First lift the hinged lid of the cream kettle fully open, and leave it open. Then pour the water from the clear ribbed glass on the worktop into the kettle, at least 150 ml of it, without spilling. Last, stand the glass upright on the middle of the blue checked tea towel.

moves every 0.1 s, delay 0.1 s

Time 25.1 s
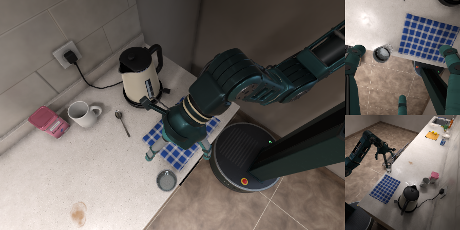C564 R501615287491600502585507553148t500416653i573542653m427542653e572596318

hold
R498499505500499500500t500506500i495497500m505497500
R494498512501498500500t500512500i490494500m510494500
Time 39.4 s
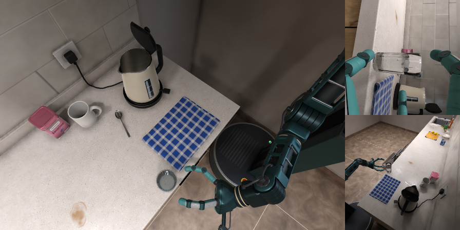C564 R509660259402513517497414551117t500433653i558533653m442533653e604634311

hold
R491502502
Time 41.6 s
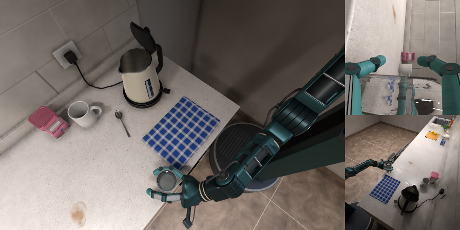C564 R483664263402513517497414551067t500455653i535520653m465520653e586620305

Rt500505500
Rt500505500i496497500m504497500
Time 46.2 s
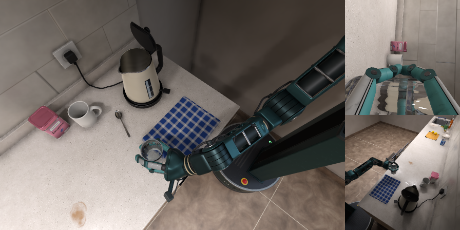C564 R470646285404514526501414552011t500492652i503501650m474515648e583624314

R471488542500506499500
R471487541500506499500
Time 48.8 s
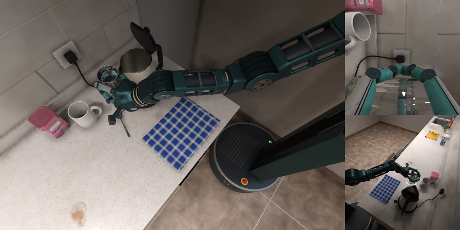C564 R440623338412514546514416552011t500492652i502501650m474515648e558604332

R504478508486500506500
R506477510484500508500
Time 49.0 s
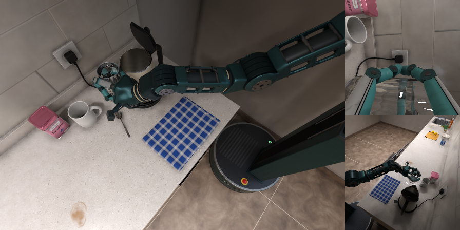C564 R440619339411514544517422560011t500492652i502501650m474515648e559606334

R507477513483500509500
R507479514483500508500
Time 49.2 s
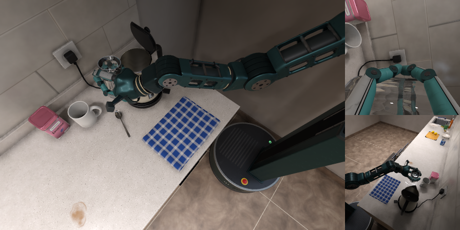C564 R441615341411514543521429567011t500492652i502501650m474515648e560608335

R507483515482500508500
R507487514482500509500
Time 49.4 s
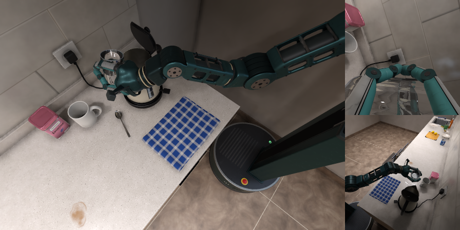C564 R443611344410513541526440575011t500492652i502501650m474515648e562611338

R507491514484500508500
R507494512485500507500
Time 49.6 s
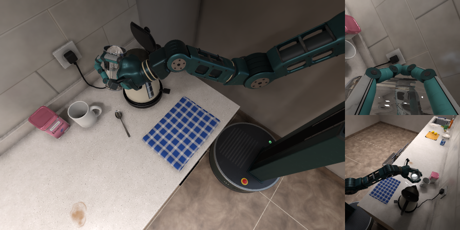C564 R444609347409512540529452583011t500492652i502501650m474515648e564614341

R506496509486500507500
R504499507488500506500
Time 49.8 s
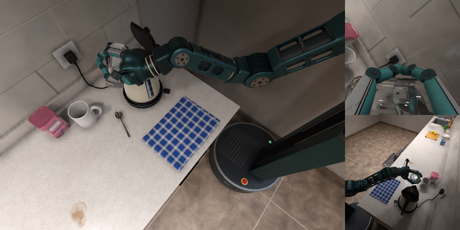C564 R445608349408512538532463587011t500492652i502501650m474515648e566616343

R503500505489500506500
R503501504489500505500
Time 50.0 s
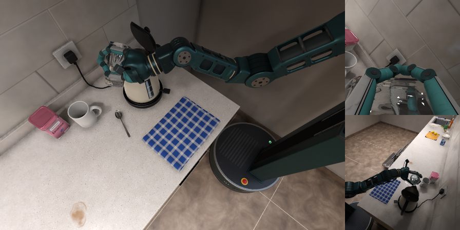C564 R446608350408510537534474591011t500492652i502501650m474515648e568619345

R502500504490500505500
R502500503490500505500
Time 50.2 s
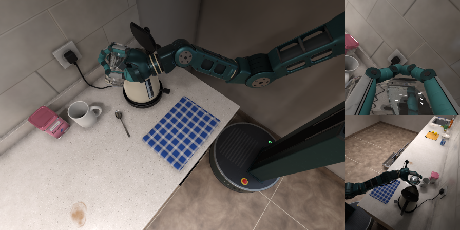C564 R446608351407509536535482592011t500492652i502501649m474515648e569620346

R502500502490500505500
R502499502490500504500
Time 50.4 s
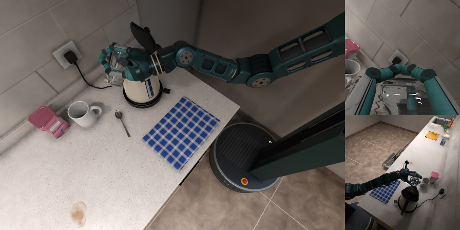C564 R447608352407508536535491593011t500492652i502501649m474515648e570621346

R502499503490500504500
R502499503489500505500
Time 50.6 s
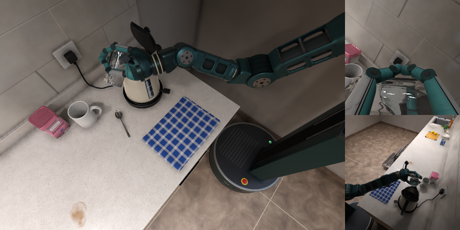C564 R447608352407507535535499594011t500492652i502501649m474515648e571621347

R502499503489500505500
R502498503490500505500
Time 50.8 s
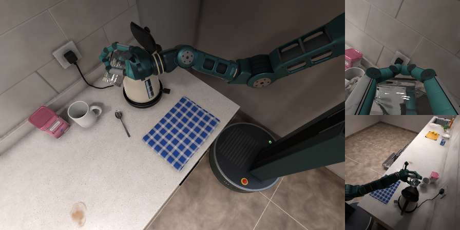C564 R447608353407507535535506593011t500492652i502501649m474515648e571622347

R502497502490500505500
R502497502490500505500
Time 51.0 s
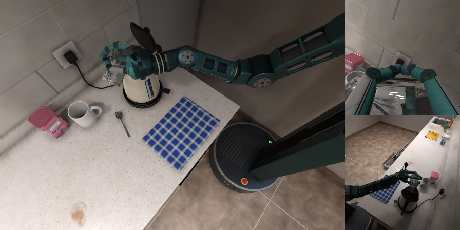C564 R447608353406505535535514593011t500492652i502501649m474515648e572622347

R502498502489500505500
R502498502489500505500
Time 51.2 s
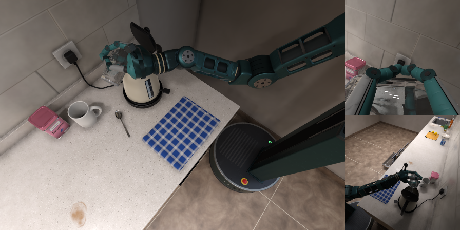C564 R448608354406504534534524591011t500492652i502501649m474515648e573623348

R502497502490500505500
R502496503490500505500
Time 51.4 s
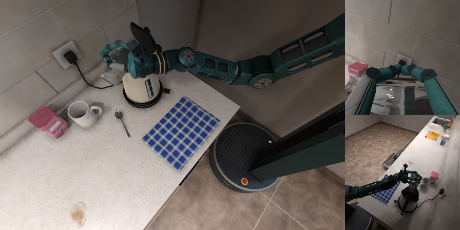C564 R448607354406503534533530589011t500492652i502501649m474515648e573623348

R502496503489500505500
R502496503489500505500
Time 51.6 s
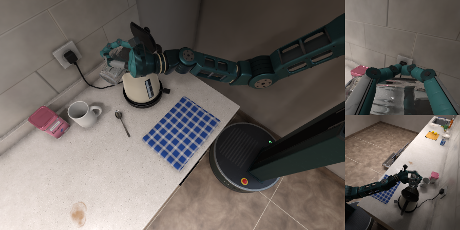C564 R448607355406502534532538587011t500492652i502501649m474515648e573624348

R502496504489500505500
R503496505488500506500
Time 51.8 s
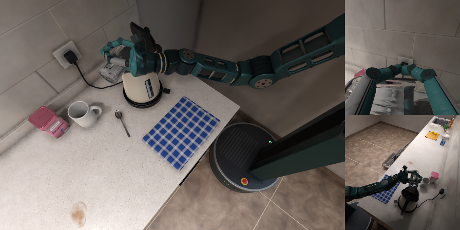C564 R449606356406500534530548583011t500492652i502501649m474515648e574624348

R503496506486500506500
R503496506486500506500
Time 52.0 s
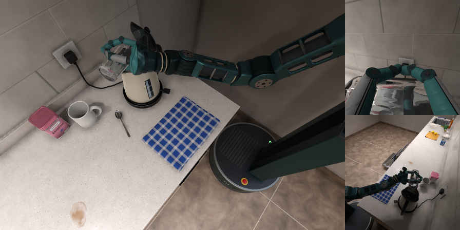C564 R449605357406499534527557577011t500492652i502501649m474515648e574624348

R503495506488500506500
R503496505490500505500
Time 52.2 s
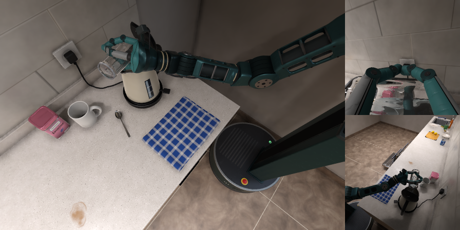C564 R450604358406498534525563573011t500492652i502501649m474515648e574624348

hold
R501499501498500501500
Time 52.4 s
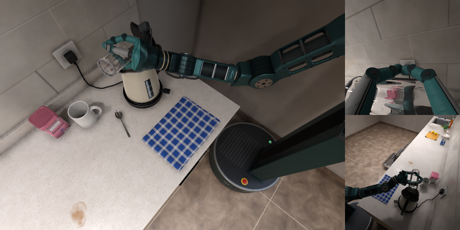C564 R450604359406497534523569569011t500492652i502501649m474515648e574624348

hold
hold
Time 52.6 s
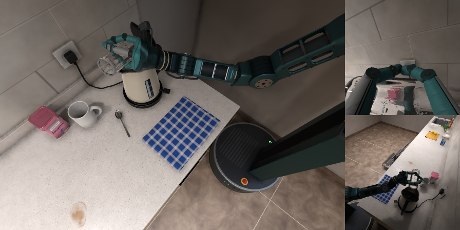C564 R450604359406497534522569569011t500492652i502501649m474515648e574624348

hold
hold
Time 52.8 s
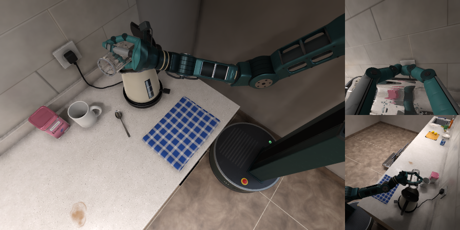C564 R450604359406497534522569569011t500492652i502501649m474515648e574624348

R500499499
hold
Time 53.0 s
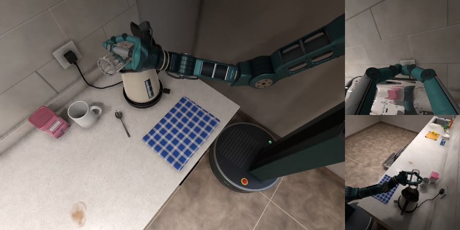C564 R450604359406497534522569569011t500492652i502501649m474515648e574624348

hold
hold
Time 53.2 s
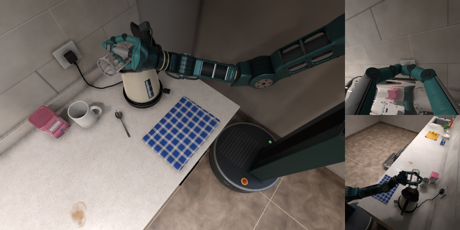C564 R450604359406497534522569569011t500492652i502501649m474515648e574624348

hold
hold
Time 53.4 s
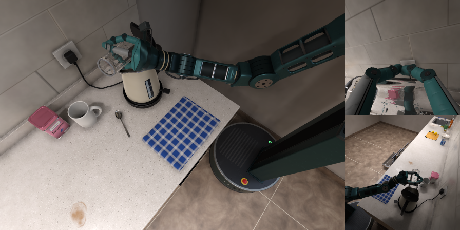C564 R450604359406497534522569569011t500492652i502501649m474515648e574624348

hold
hold
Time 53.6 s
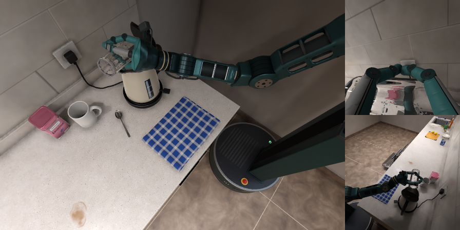C564 R450604359406497534522569569011t500492652i502501649m474515648e574624348

hold
hold
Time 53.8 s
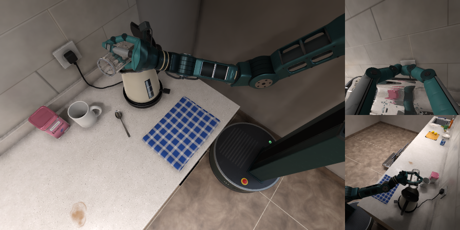C564 R450604359406497534522569569011t500492652i502501649m474515648e574624348

R499501497504500497500
R498503494510500495500
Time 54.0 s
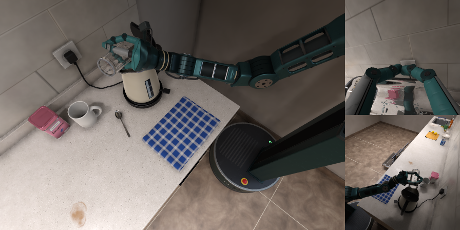C564 R450604358406497534523568569011t500492652i502501649m474515648e574624348

R498503493514500493500
R497504493516500492500
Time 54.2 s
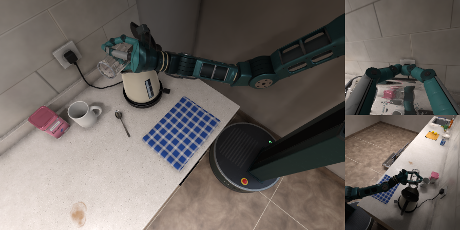C564 R450605357406498534526561575011t500492652i502501649m474515648e574624348

R497504493517500491500
R497504493518499491500
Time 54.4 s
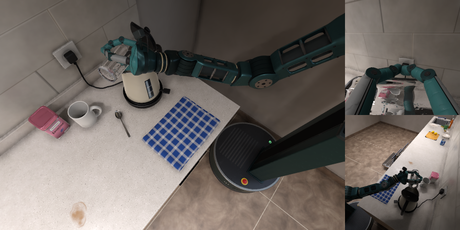C564 R449606355406500534530546584011t500492652i502501649m474515648e574624348

R499503494518500491500
R503501494517500491500
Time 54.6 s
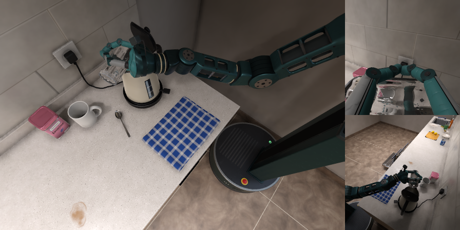C564 R448607354406502533532536588011t500492652i502501649m474515648e573624348

R512497491517500491500
R521494489517500491500
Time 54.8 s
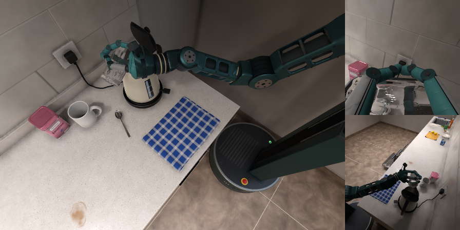C564 R449607352406504534534522591011t500492652i502501649m474515648e573624347

R529494488518500491500
R534496487518500491500
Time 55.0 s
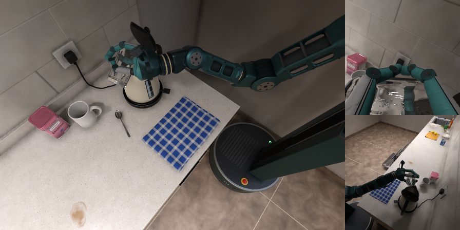C564 R456605349406506534534504594011t500492652i502501649m474515648e578627346

R538502485517501491500
R540508484517501491500
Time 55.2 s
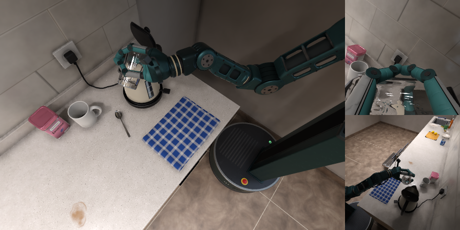C564 R462605346407507535534493594011t500492652i502501649m474515648e580629345

R541515482518500491500
R539521481518500491500
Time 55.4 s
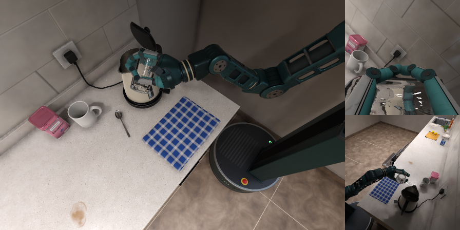C564 R470607343407509536534479592011t500492652i502501649m474515648e585632343

R536530479518500491500
R533537478518500491500
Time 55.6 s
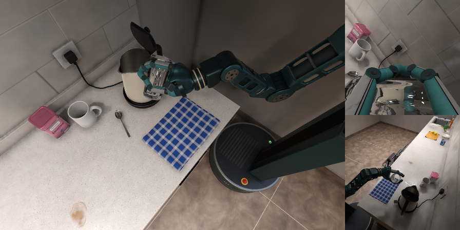C564 R479612339408511538532465588011t500492652i502501649m474515648e591635341

R529542477517500491500
R524545478517500491500
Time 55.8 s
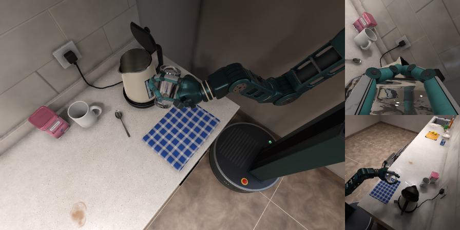C564 R487623333409512540529449581011t500492652i502501649m474515648e600639338

R520547479517500491500
R517548480516500492500
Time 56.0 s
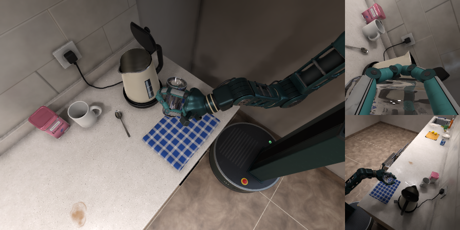C564 R491633328410513541525437574011t500492652i502501649m474515648e605641337

R513544483515500492500
R510537487515500492500
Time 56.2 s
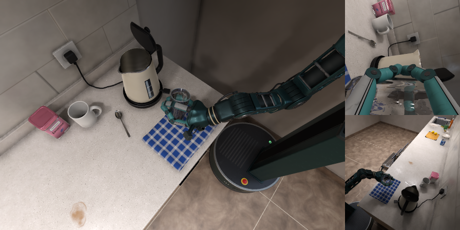C564 R493641325411513543522430568011t500492652i502501649m474515648e607641336

R507530490513500493500
R505524493510500494500
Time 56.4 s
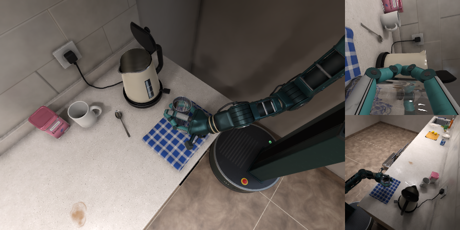C564 R495649322411513544518422560011t500492652i502501649m474515648e608641335

R503518495508500495500
R503515496507500496500
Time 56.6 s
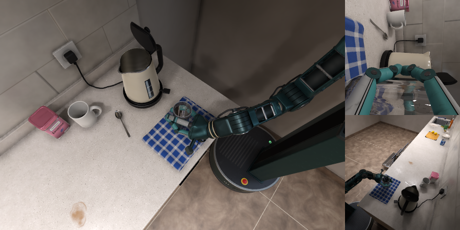C564 R496653321412514545515418555011t500492652i502501649m474515648e608641334

R505511497
R507508498501500499500
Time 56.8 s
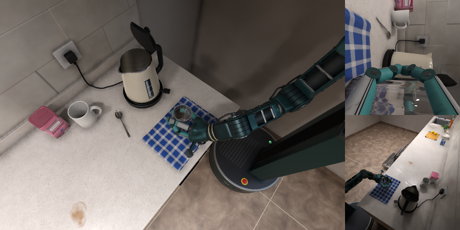C564 R497657320412514546513415550011t500492652i502501649m474515648e607641334

R506508499
R503509499500500499500
